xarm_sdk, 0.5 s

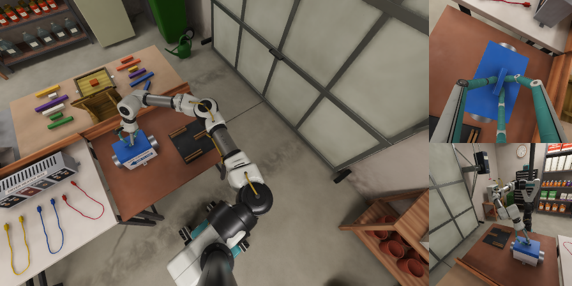R 700 28 975, 10 37 -92, 97 -24 0, 19, tips 0 -14 200, 14 7 201, -14 11 201. Camera 43 -46 1894, 33 -29 -90, -65 -76 0
arm.set_servo_cartesian([700.2, 27.8, 975.0, 179.8, -22.7, 75.9])
arm.set_gripper_position(94)
arm.move_thumb(0.0, -14.2, 200.5)
arm.move_index(13.9, 7.4, 201.0)
arm.move_middle(-14.3, 11.5, 201.4)

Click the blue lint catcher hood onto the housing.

arm.set_servo_cartesian([699.4, 27.7, 955.4, 179.7, -22.7, 76.0])
arm.set_gripper_position(21)
arm.move_thumb(0.0, -3.7, 197.3)
arm.move_index(5.9, -3.7, 197.0)
arm.move_middle(-13.4, 7.6, 200.7)
